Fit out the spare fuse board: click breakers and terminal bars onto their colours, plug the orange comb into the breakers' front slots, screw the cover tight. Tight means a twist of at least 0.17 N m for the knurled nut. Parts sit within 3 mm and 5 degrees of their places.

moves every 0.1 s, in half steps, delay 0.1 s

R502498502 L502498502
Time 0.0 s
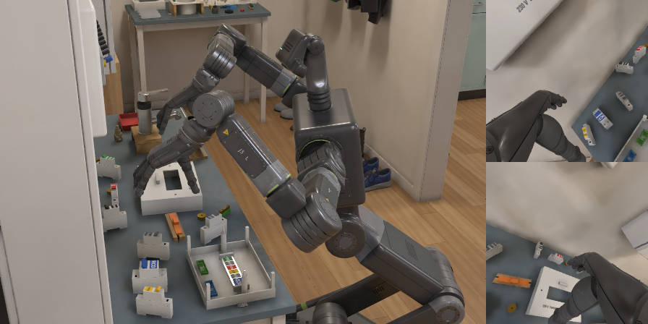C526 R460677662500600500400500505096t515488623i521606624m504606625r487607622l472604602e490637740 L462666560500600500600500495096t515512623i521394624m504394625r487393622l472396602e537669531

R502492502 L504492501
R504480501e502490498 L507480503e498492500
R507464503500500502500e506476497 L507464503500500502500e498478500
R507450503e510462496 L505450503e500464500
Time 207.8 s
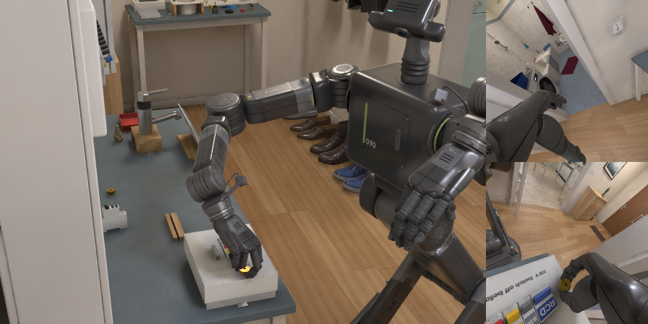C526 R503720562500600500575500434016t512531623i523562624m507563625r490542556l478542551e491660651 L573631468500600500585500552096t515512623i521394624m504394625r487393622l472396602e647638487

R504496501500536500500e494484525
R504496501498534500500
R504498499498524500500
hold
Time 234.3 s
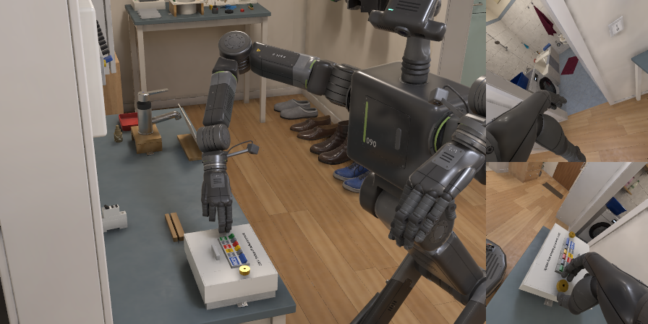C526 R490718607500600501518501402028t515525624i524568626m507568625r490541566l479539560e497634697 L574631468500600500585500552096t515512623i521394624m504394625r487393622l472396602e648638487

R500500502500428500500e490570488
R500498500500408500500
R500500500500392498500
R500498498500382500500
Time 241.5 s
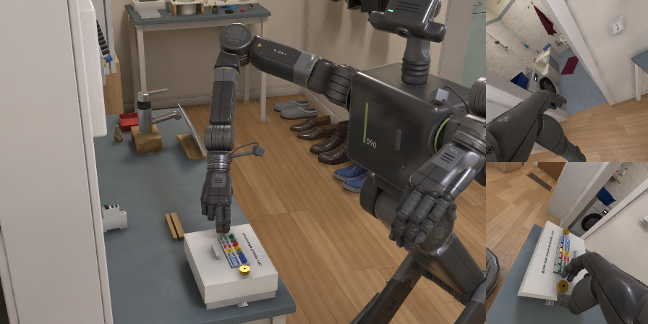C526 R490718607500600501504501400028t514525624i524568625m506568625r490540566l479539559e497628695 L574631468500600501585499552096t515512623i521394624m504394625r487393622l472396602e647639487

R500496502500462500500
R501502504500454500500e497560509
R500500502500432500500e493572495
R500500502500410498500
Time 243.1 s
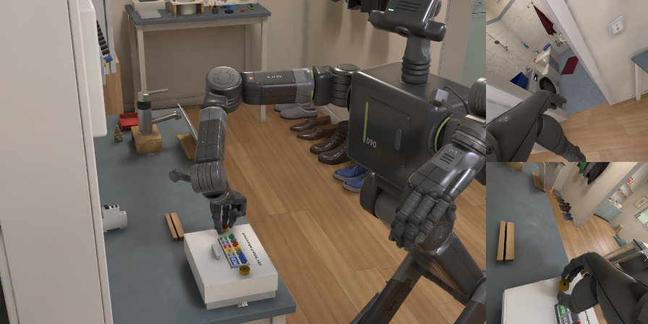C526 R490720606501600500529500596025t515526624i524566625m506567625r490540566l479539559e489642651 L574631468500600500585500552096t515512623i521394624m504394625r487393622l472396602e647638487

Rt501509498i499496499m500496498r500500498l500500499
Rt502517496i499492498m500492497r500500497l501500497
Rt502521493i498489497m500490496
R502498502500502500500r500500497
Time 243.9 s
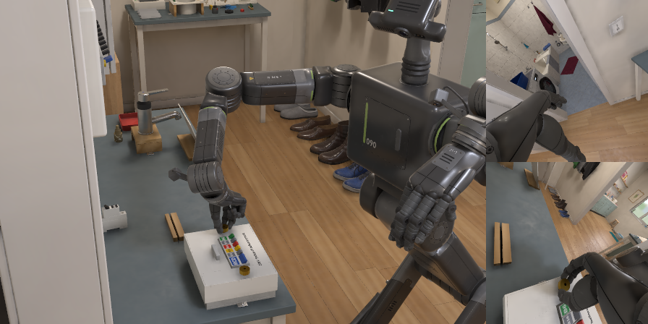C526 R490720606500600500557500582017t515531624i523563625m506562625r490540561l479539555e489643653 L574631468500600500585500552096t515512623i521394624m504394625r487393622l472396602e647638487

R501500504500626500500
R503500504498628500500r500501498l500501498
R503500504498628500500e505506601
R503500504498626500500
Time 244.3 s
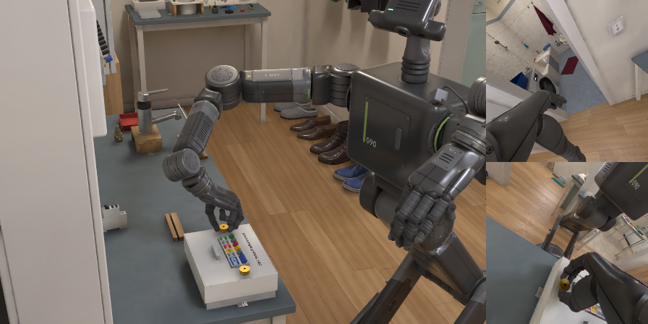C526 R490720607499600500600501497016t515531624i524562625m506562625r491541558l479540552e489646671 L573631468500600501585500552096t515512623i521394624m504394625r487393622l472396602e647638487

R503500504498624500500r499501499l500501499e521492608
R503500504498626500500
R502500502498616500500e531484594
R502500502498600500500i498491497r500501499l500501499
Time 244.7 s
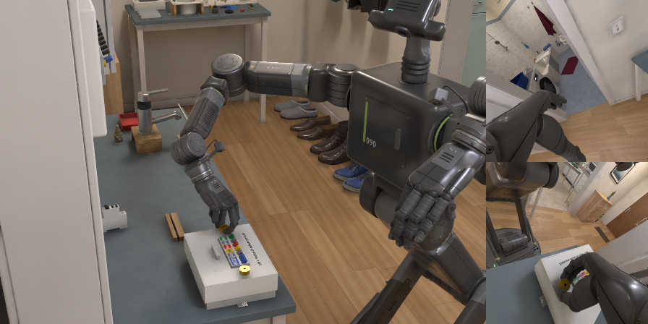C526 R490720607500600501564501423016t515531624i524562625m506562625r490541557l478541552e494645691 L574630468500600500585500552096t515512623i521394624m504394625r487393622l472396602e648638487

R502500502498592500500e524474557
R502500502498578500500
R502500502500566500500
R502500502500558500500
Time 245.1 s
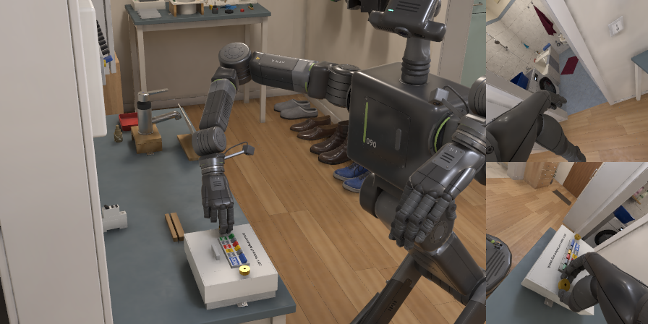C526 R490720607500600500518501402016t515531624i524563625m506562625r490542556l478542551e497641699 L574631468500600500585500552096t515512623i521394624m504394625r487393622l472396602e647638487

R502500502500556500500e508500513
R502500502500558498500
R502500502500562498500
R502500500500564500500
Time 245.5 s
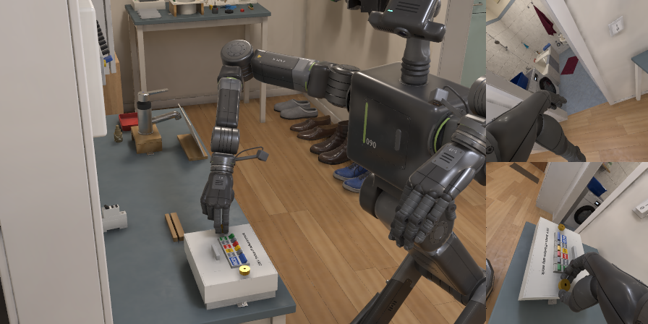C526 R490720607500600500473501404016t514531624i523562625m506563625r490542556l478542551e499641702 L574631468500600500585500552096t515512623i521394624m504394625r487393622l472396602e647638487

R500500500500566500500
R500500500500576500500
R500500500502592500500
R500500500502608500500
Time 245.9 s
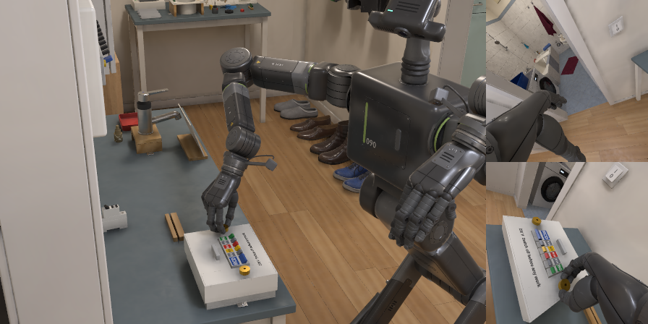C526 R490720607501600500435500424016t514531624i523563625m506563625r490542556l478542551e499645701 L574630468500600500585500552096t515512623i521394624m504394625r487393622l472396602e647638487

R500500500500620500500t505520493m499490495r500501499e463532401
R500500500500624502500
R500500500502626502500e472534373
R500500500504628499500e481532379
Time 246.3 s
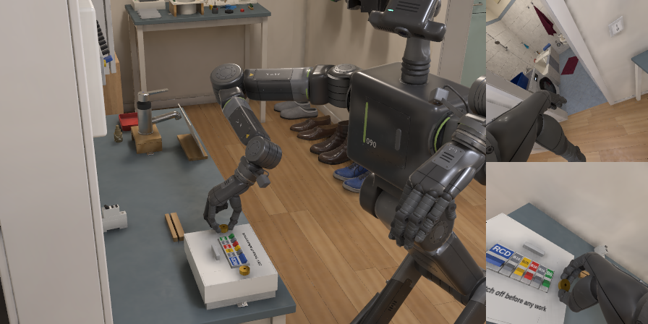C526 R490720607500600499400500507016t515531624i523563625m505562624r490543556l478542551e491654678 L574630468500600500585500552096t515512623i521394624m504394625r487393622l472396602e647638487

R500500500504626497500e486498387
R500498502502608500500t502513496i499495498m500495498e490468406
R500494502502564502500t500502500i500499500m500499500e494462442
R500494502502524500500t500499500i500501500m500501500
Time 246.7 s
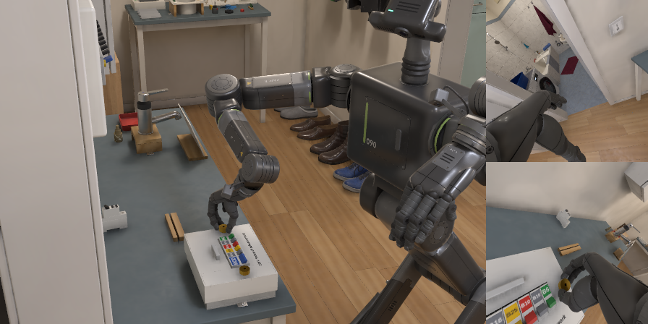C526 R490720606499600499428500570017t515531624i523563625m505563625r490543555l478542551e489650661 L574631468500600500585500552096t515512623i521394624m504394625r487393622l472396602e647638487

Rt500498500i500501500m500501500
Rt501498500i500502500m500501500
Rt501498500i500502500m500502500
Ri500502500
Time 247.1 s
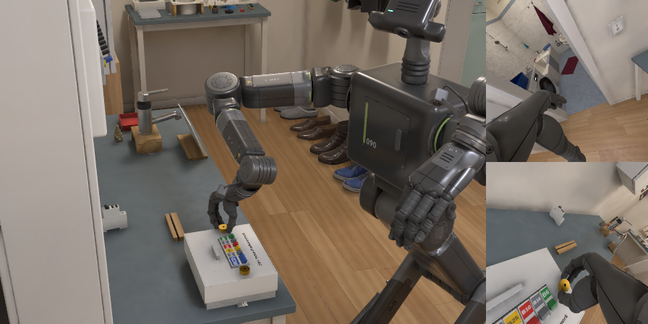C526 R490719607500600499430500571022t515528624i524565625m505565625r490543555l478542551e489650661 L574630468500600500585500552096t515512623i521394624m504394625r487393622l472396602e647638487

R500496502500496500500t500498500r500499502l500499501
R500494502500460500500t500498500i500502500m501502500e499478516
R501490504500414500500r500499505l501498505
R501490504500384500500m501502500r500499504l501499503e503456577
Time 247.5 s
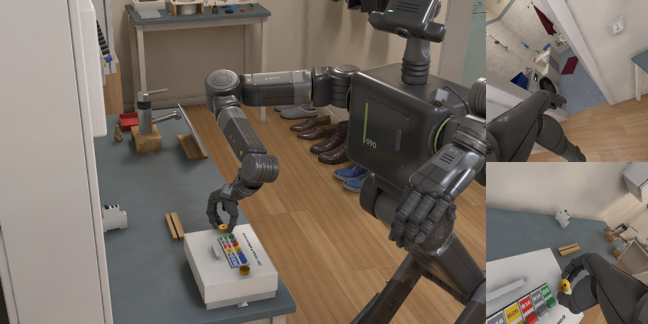C526 R490718606500600500413500549026t515526624i524568625m506567625r490542558l478541552e489646665 L573631468500600501585500552096t515512623i521394624m504394625r487393622l472396602e647638487

R501494506500378500500t500499500r500499507l501498504e511464598
R501498504500374500500l500499505
R503500504500374500500r500499505l500499504e529478623
R500498502500378500500r500500502
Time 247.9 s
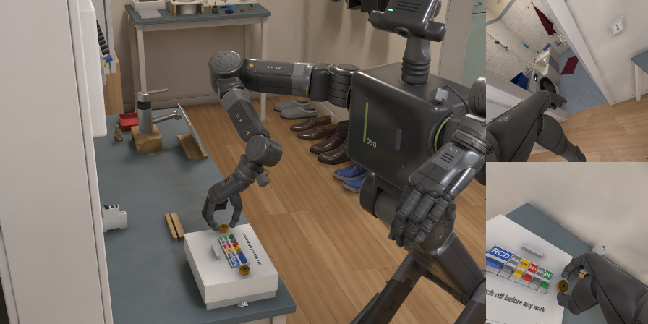C526 R490718607500600501403501475028t515526624i524568625m506568625r490541564l479539558e491641680 L574631468500600500585500552096t515512623i521394624m504394625r487393622l472396602e647638487

R500498502500384498500l500500501e536476589
R498498502498400498500
R498498502498418498500
R498500502498436498500e507460507
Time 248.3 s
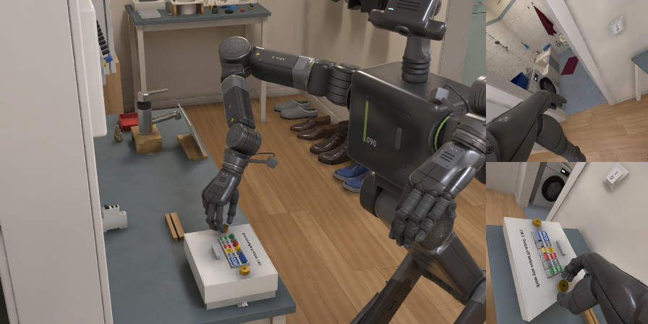C526 R491718607500600501452501412028t515525624i524568625m506568625r490540566l478539559e498635699 L574630468500600500585500552096t515512623i521394624m504394625r487393622l472396602e648638487

R498498500498440498500
R498498500498444500500
R496498501500454502500e497456468
R496498501500460502500e498494490
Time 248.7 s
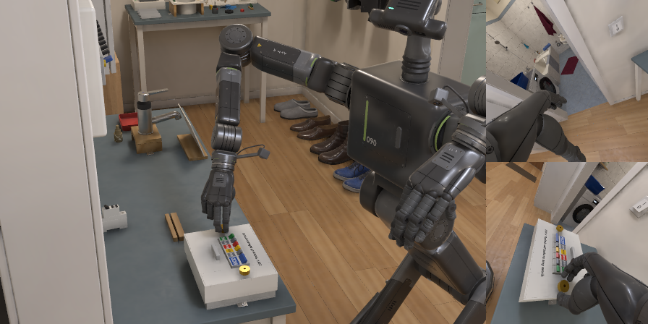C526 R490718607500600501485501401028t515525624i524568625m506568625r490540566l478539559e498627696 L574631468500600500585500552096t515512623i521394624m504394625r487393622l472396602e648638487

R498500500500462500500
R500498502500462498500e498554523
R503498504500462498500
R501498504498460500500e496552513
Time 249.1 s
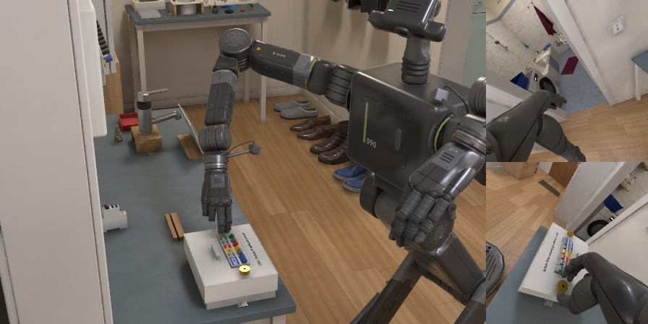C526 R490717607500600501514501401028t515525624i524568625m506568625r490540566l478539559e497632697 L573630468500600500585500552096t515512623i521394624m504394625r487393622l472396602e648637487

R500502502500442500500e494568499 Le491510495
R500500500500418500500e486572478
R500496500500400500500
R500498500498388500500
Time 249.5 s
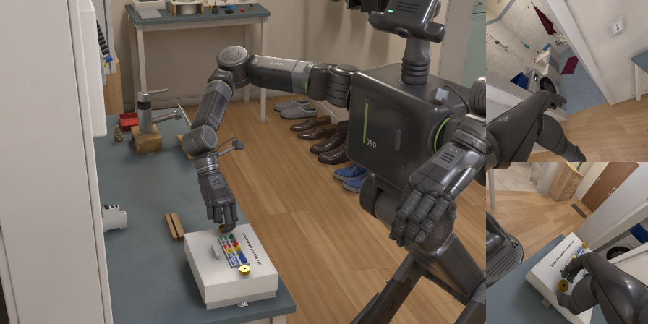C526 R490718607500600501562501421028t515525624i524568625m506568625r490540566l478539559e495644693 L574630468500600500585500552096t515512623i521394624m504394625r487393622l472396602e647638487

R500498500500380500500e471514404
R500500500500374500500
R500498500500372500500e478500384
R500500502500374500500e487488393
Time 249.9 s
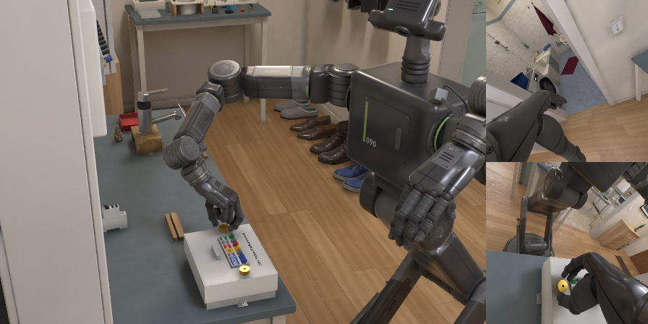C526 R490718607500600499600500494028t515525624i524568625m506568625r490540566l478539559e489647673 L573631468500600500585500552096t515512623i521394624m504394625r487393622l472396602e647638487

R500500502502372502500
R498502502501374504500e499482415
R501508504501374504500
R499506504500376502500t500506499i500497499m500497499r500500499e504480442
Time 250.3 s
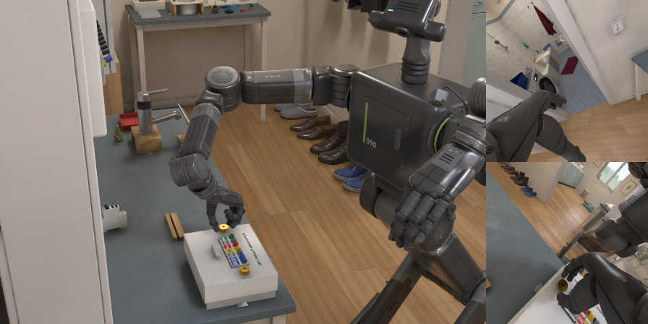C526 R490719606500600499568501573028t515525624i524568625m506568625r490540566l478539559e489644656 L574631468500600501585499552096t515512623i521394624m504394625r487393622l472396602e647639487

R498506502502392502500t500503500i500497500m500497500r500500501
R498502502502436502500t500503501i500497501m500496501
Rt500501501i500498501r500500501
Rt500506499i500498499m500498499r500500499
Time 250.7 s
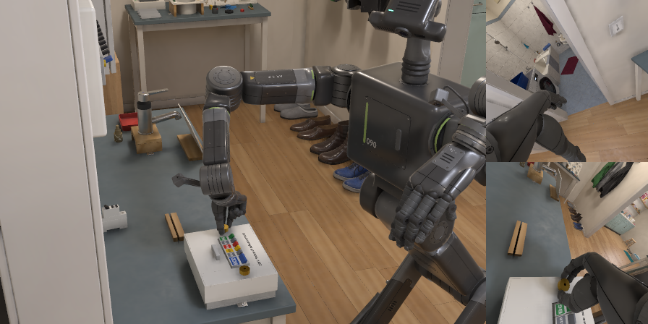C526 R490720606500600500525500597022t515528624i524565626m506565625r490540566l478539559e489642651 L574631468500600500585500552096t515512623i521394624m504394625r487393622l472396602e647638487

Rt501516495i499492497m500493497r500500497l501501498
Rt502519494i499491497m500491496
R500498502498518500500t502521493i499490497m499490496r500500497l501501497
R501498504498562500500r500500497
R501498504498604500500l500500498e496516533
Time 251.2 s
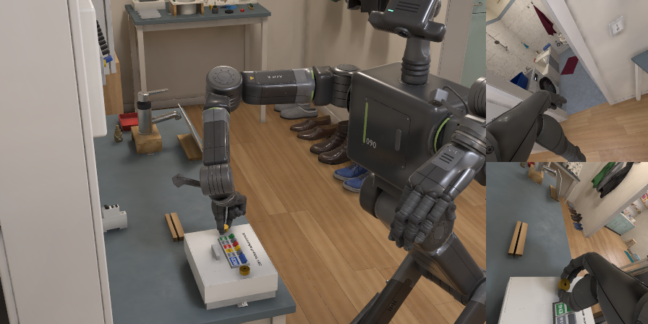C526 R490720606500600500533500594016t515532624i524563625m506563624r490540563l479540557e489643652 L574631468500600500585500552096t515512623i521394624m504394625r487393622l472396602e647638487

R501498504500624500500r500500497l500500498
R501498504500626500500t503521493l500500498e497514563
R503498504500626498500r500500497l500501498
R503498504498626500500l500501498e504502591
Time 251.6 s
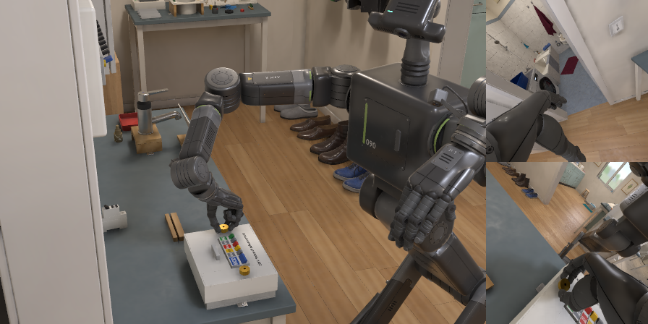C526 R490720606499600500592501538016t515531624i524563624m505562624r491540560l479540554e489647664 L573631468500600500585500552096t515512623i521394624m504394625r487393622l472396602e647638487

R503498504498624500500r499501497l500501498
R503498504498624500500e516494605
R502500502498624500500
R502498502498620500500r500501499l500501499e529486598
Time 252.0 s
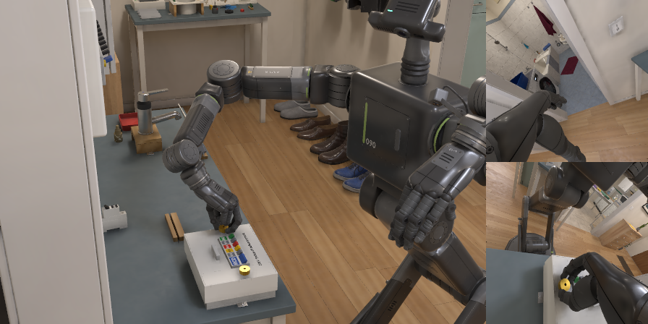C526 R490720607500600501588501453016t515531624i524563624m505562624r490541557l478541552e492646685 L573631468500600500585500552096t515512623i521394624m504394625r487393622l472396602e647639487

R502498502498608500500
R502498502498596500500
R502500502498584500500i498491497r500502499e519470541
R502498502498570500500
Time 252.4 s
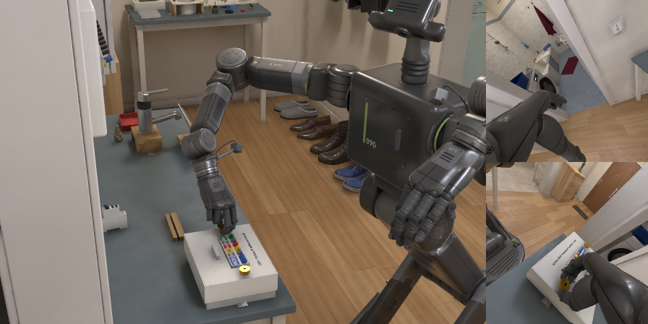C526 R490720607500600501534501406016t515532624i524563624m505562624r490542556l478542551e497641698 L574630468500600500585500552096t515512623i521394624m504394625r487393622l472396602e647639487

R502498500500560500500
R502500500500556500500e509496515 Le500500498
R502498500500556498500e509518519
R502498500500560498500
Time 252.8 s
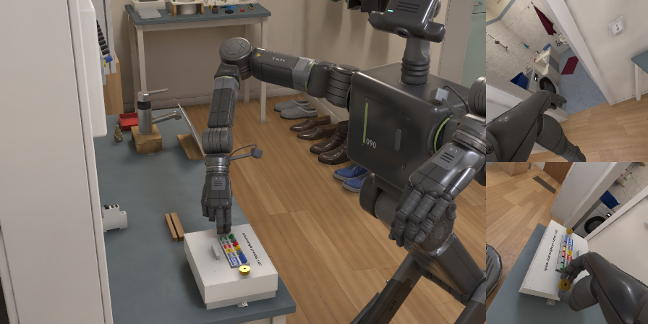C526 R490720607500600501493501400016t514532624i524563624m505563624r490543556l478542551e499639701 L574630468500600500585500552096t515512623i521394624m504394625r487393622l472396602e647639487

R502500500500564500500
R502498500500566502500
R500498500500570500500
R500500500500586500500
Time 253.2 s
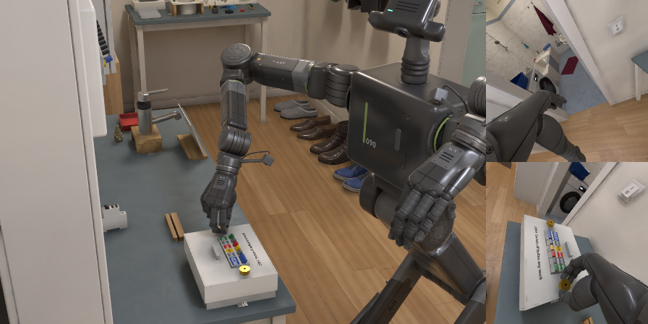C526 R490720607500600500451500413016t514532624i524563624m505563624r490543556l478542551e499645702 L573630468500600500585500552096t515512623i521394624m504394625r487393622l472396602e647639487

R500500500500602500500t505521492e473532440
R500498498500616500500
R500498498502622500500e462532385
R500500500502628502500
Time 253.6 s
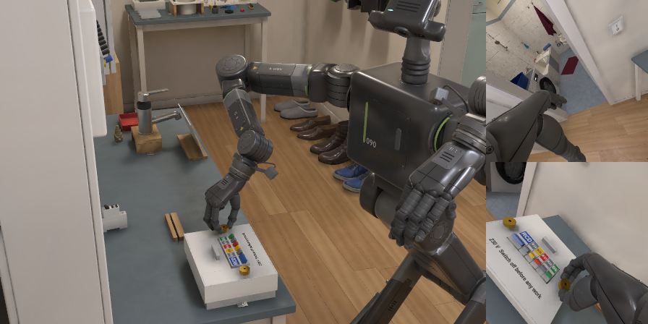C526 R490720607501600499406501466016t515532624i524563624m505563624r490543556l478542551e493651687 L574630469500600500585500552096t515512623i521394624m504394625r487393622l472396602e647639487

R498498500502628502500e478536376
R498500500502626500500e486512383
R500498500504622499500t503517495i498492498m500493498e487474391
R500494502504582499500t501506498i499497499m500497499e493462426 Le506496501
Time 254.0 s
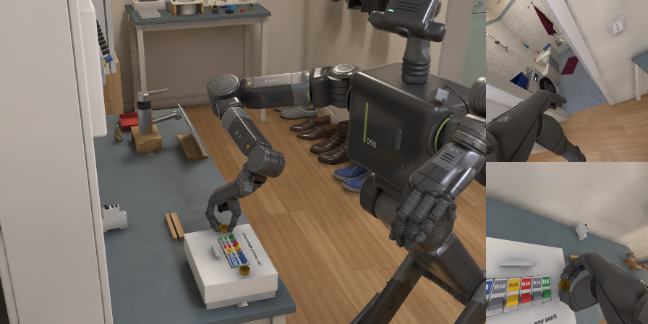C526 R490720607500600498409501541016t515532624i524563624m505563624r490543556l478542551e490655670 L574631468500600500585500552096t515512623i521394624m504394625r487393622l472396602e647639487

R498492502502538500500t500499500i500501500m500501500e498468464
Rt500499500e499482492
Rt500499500i500502500m500502500
Rt501499500i500502500m500502500
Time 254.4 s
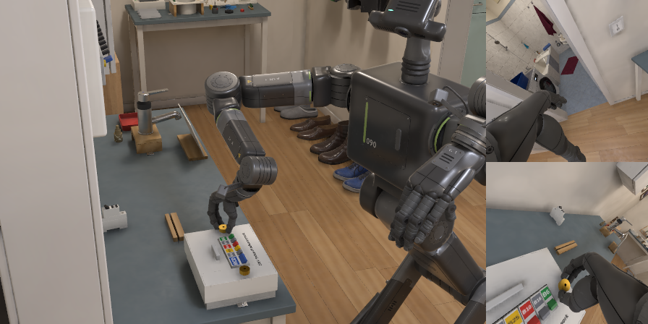C526 R490719606500600499430500571020t514529624i524564625m505565625r490543556l478542551e489649660 L573631468500600500585500552096t515512623i521394624m504394625r487393622l472396602e647638487

Rt501498500i500503500m500502500
Ri500501500
R500496502502480500500
R501492504500440500500t500498500m500501500r500498504l501498503
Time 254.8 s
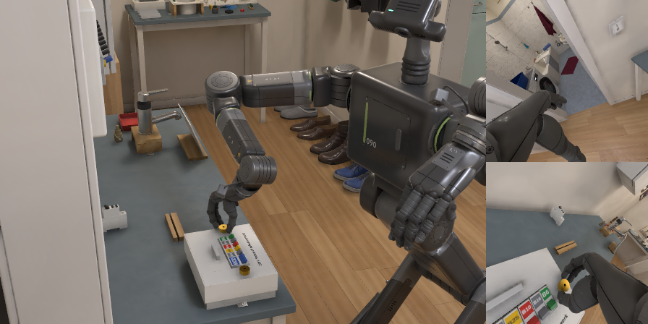C526 R490719606500600500427500568024t515528624i524567625m505567625r490543556l478542551e489649661 L573631468500600500585500552096t515512623i521394624m504394625r487393622l472396602e647638487

R501490504500406500500i500501500m501501500r500499503l500499503e500466559
R501492506500390500500t500498500m501501500r500498507l500499504e504464583
R503496504500388500500m501501500r500499504l500499502e511468589
R503498504500388500500l501498504
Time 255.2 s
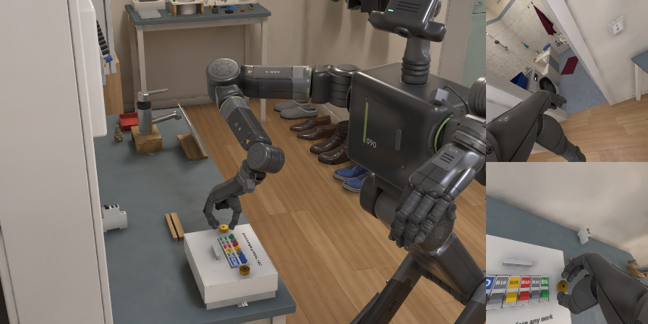C526 R490718607500600500401500513027t515526624i524567625m506568625r490541561l478541555e489644670 L574631468500600501585500552096t515512623i521394624m504394625r487393622l472396602e647638487

R500498502500390498500r500500502
R500498502500388498500i500501500r500500502l501499503e534482604
R498498502498392500500r500500502l500500502
R498498502498400500500r500500502e529472562 Le500500502
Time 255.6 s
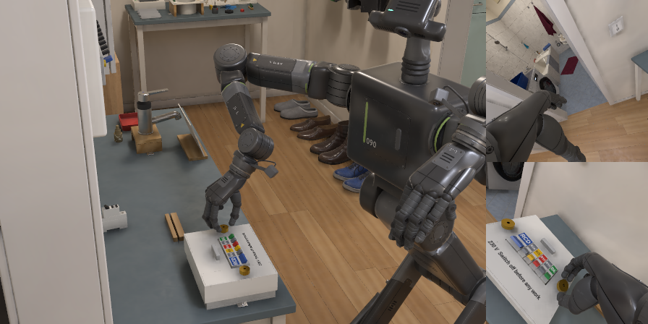C526 R490718607500600501426501433028t515525624i524568625m506568625r490541564l479539559e496638695 L574631468500600500585500552096t515512623i521394624m504394625r487393622l472396602e647638487

R499500504498410498500
R498498500498428498500r500499501
R498498500498448498500
R498498500500458500500e498450474
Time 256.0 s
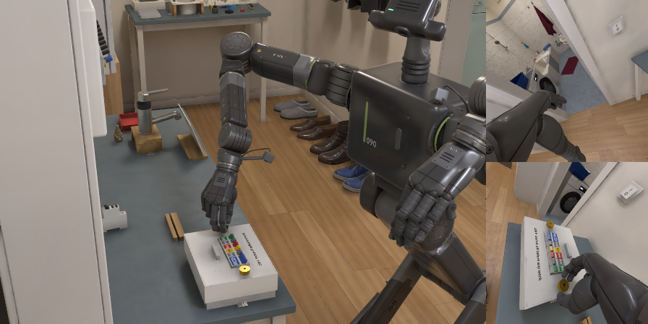C526 R490718607500600501469501405028t515525624i524569625m506568625r490540566l479539559e498631699 L574630468500600500585500552096t515512623i521394624m504394625r487393622l472396602e647638487

R498498502500460500500e497448468
R496498501500462500500e496466474
R498498500500460500500e497504496
R500504502500454500500 Le504498501
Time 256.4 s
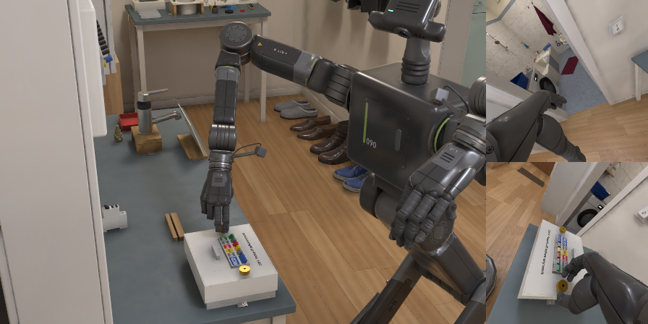C526 R490718607500600501496501400028t515525624i524569625m506568625r490540566l479539559e497625694 L574630468500600500585500552096t515512623i521394624m504394625r487393622l472396602e647638487

R500504502500450500500e496574523
R500502500498446500500e497576517 Le504494501
R501508504500442500500t500501500i500499500m500499500e494574501
R500506502500424500500t500504499e488562480
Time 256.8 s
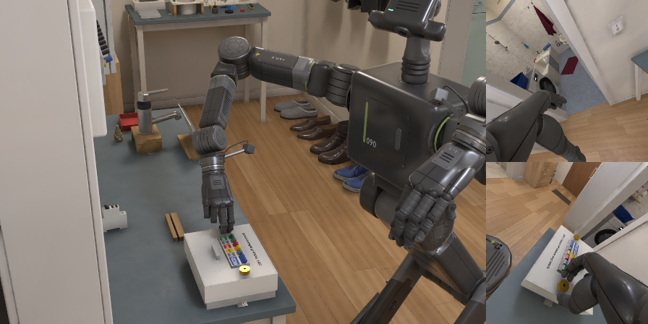C526 R490719607500600501533501406028t515526624i524568625m506568625r490540566l479539559e496639697 L574631469500600500585500552096t515512623i521394624m504394625r487393622l472396602e648638487

R500506500500410500500t501513497i499495499m500495498r500501498l500500498
R502504500498432498500t500503501i500497501m500496501r500500501l501500500
Rt500496501m500497501r500500501l500500501
R502500500t499499501i500502501m500502501
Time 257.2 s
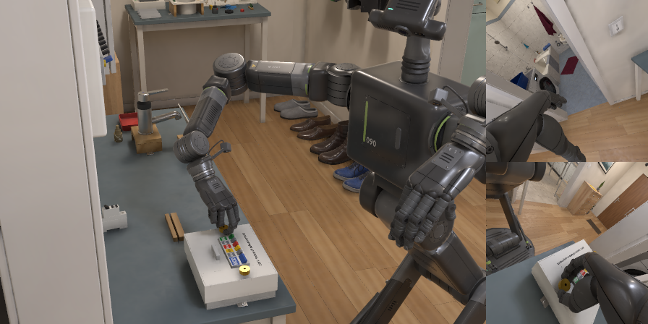C526 R490720607500600500569500428021t516529624i523565625m506564625r490540565l479539559e494646691 L573631468500600500585500552096t515512623i521394624m504394625r487393622l472396602e648638487

Rt501515495i499495498m500495497r500500498l500500499
Rt503530489i498486495m499488494r500500497l501500497
Rt504533486i498484494m499485494
Rt504535484i498484494m499484493r500500497l501501497
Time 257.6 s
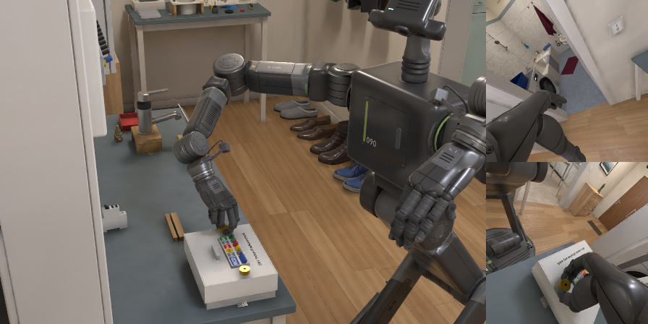C526 R490720607500600500569500428016t515531623i523562624m506562624r490540564l479539557e494646690 L573631468500600500585500552096t515512623i521394624m504394625r487393622l472396602e648638487

R504498499500504502500t504535484r500500497
R504498497500526502500m500484493l500500498
R504498497500552500500t505536483r500500497l500500498
R502498500500566500500m499485493l500500498e515478538
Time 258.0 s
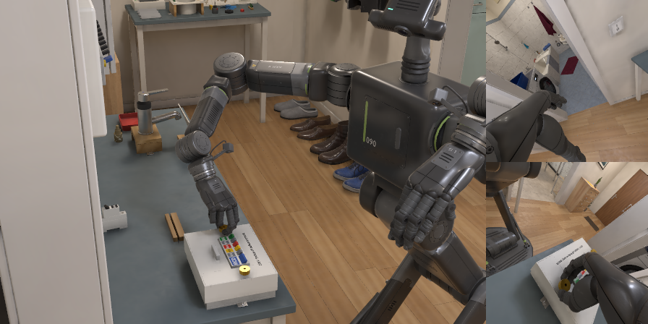C526 R490720607500600501556501417016t515531624i523561624m507562624r490540561l479540555e495645693 L573631468500600500585500552096t515512623i521394624m504394625r487393622l472396602e648638487

R502498500500570500500
R502498500500568500500r500501497l500501498
R500498500498568500500
R502498498498564500500e512492520
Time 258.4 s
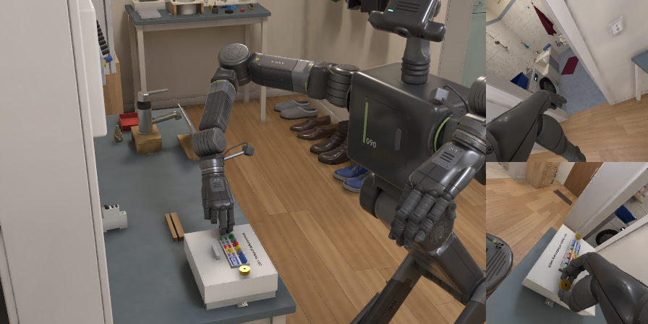C526 R490720607500600501512501401015t515532624i523562624m505562624r491541557l479541552e498640699 L574630468500600500585500552096t515512623i521394624m504394625r487393622l472396602e647638487

R502498498498562500500e509512519 Le502500498
R500498498500562500500r499501499l500501499e510530521
R500500498500566500500
R500498498500568500500
